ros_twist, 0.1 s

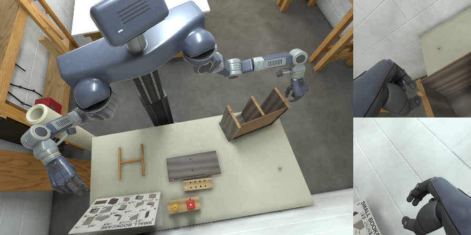R 297 -410 1335, 52 -1 -86, 82 27 50, 30, tips 15 24 124, 23 69 125, 6 69 126, -10 40 66, -21 39 59. L 322 661 1089, 0 0 -100, -100 6 0, 6, tips 16 -31 124, 16 -62 125, 6 -43 74, -10 -40 66, -21 -39 60. Base. Camera 518 -63 2031, -39 12 -91, 46 89 -8

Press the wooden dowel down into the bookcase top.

right_twist: {linear: {x: 0.000, y: 0.000, z: 0.000}, angular: {x: 0.00, y: 0.00, z: 0.00}}
right_gripper: {position: 0.030}
right_thumb: {thumb_x: 0.000, thumb_y: 0.000, thumb_z: 0.000}
right_index: {index_x: 0.000, index_y: 0.000, index_z: 0.000}
right_middle: {middle_x: 0.000, middle_y: 0.000, middle_z: 0.000}
right_ring: {ring_x: 0.000, ring_y: 0.000, ring_z: 0.000}
right_little: {little_x: 0.000, little_y: 0.000, little_z: 0.000}
left_twist: {linear: {x: 0.042, y: -0.005, z: 0.004}, angular: {x: 0.00, y: 0.00, z: 0.00}}
left_gripper: {position: 0.007}
left_thumb: {thumb_x: 0.000, thumb_y: 0.000, thumb_z: 0.000}
left_index: {index_x: 0.000, index_y: 0.000, index_z: 0.000}
left_middle: {middle_x: 0.000, middle_y: 0.000, middle_z: 0.000}
left_ring: {ring_x: 0.000, ring_y: 0.000, ring_z: 0.000}
left_little: {little_x: 0.000, little_y: 0.000, little_z: 0.000}
cmd_vel: {linear: {x: 0.000, y: 0.000}, angular: {z: 0.00}}
